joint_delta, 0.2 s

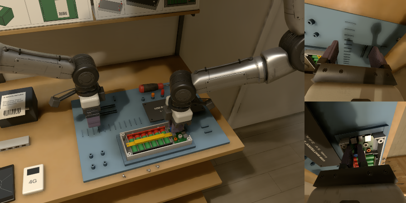R joints -25 21 -65 100 -15 -71 -19, -16 -59 48, 0 0 -100, -100 -1 0, 15. L joints 6 47 -90 113 7 -67 -3, 89 199 80, 0 0 -100, 100 0 0, 82. Torso joints 609. Base. Camera -503 213 688, 67 -25 -69, -31 -95 4

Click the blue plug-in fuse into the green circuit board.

R496504500517499488498510 L500499500499500500500500 B500500500
